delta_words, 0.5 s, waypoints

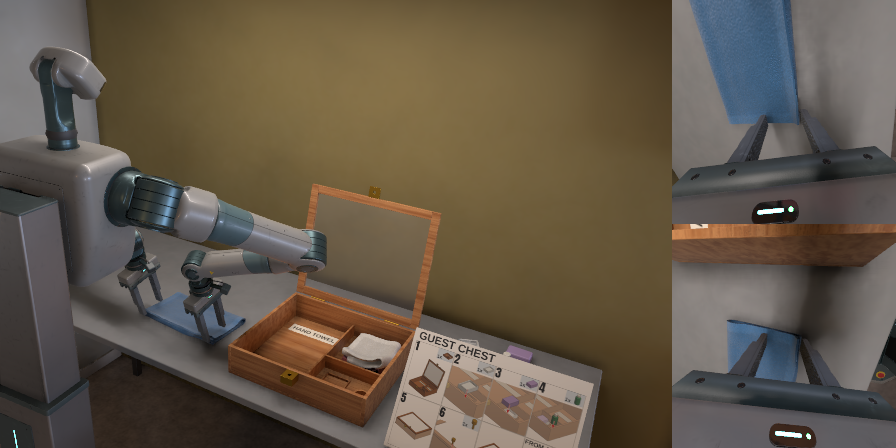R -315 1025 1541, 13 97 22, -50 26 -83, 62. L -548 1025 1676, 13 97 21, -50 25 -83, 62. Base. Camera 1064, 2 39 92, 100 -6 0

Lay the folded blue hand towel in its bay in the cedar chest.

R left 18 up 27 near 11 tipnear 6 tipleft 4 L left 6 up 27 near 17 tipnear 6 tipleft 4 B500500500
